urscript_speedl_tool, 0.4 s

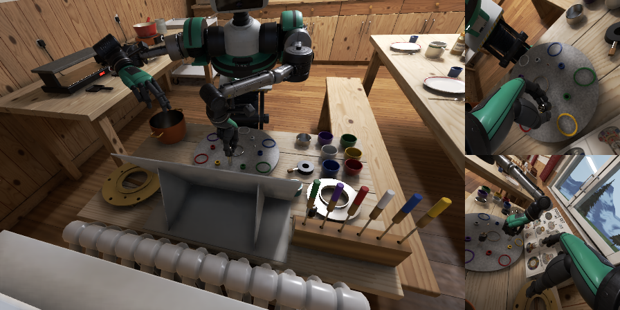R -268 317 608, 20 97 -16, 73 -25 -63, 96, tips 15 -12 123, 23 106 124, 6 106 125, -10 40 67, -21 39 60. L -48 476 554, -12 95 -29, -33 -32 -89, 20, tips 16 -29 124, 24 -64 125, 6 -64 125, -10 -43 56, -22 -42 51. Base. Camera 1261, -5 67 74, 100 7 0

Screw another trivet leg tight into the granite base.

speedl(in_tool([0.000, 0.000, 0.000, 0.00, 0.00, 0.00]), a=5) # right
rq_move(0) # right
set_thumb([0.000, 0.000, 0.000]) # right
set_index([0.000, 0.000, 0.000]) # right
set_middle([0.000, 0.000, 0.000]) # right
set_ring([0.000, 0.000, 0.000]) # right
set_little([0.000, 0.000, 0.000]) # right
speedl(in_tool([-0.001, -0.001, 0.000, 0.00, -0.06, 0.20]), a=5) # left
rq_move(193) # left
set_thumb([0.000, 0.052, 0.015]) # left
set_index([0.003, -0.024, 0.006]) # left
set_middle([0.001, -0.027, 0.008]) # left
set_ring([0.000, 0.000, 0.000]) # left
set_little([0.000, 0.000, 0.000]) # left
set_base([0.000, 0.000, 0.000])
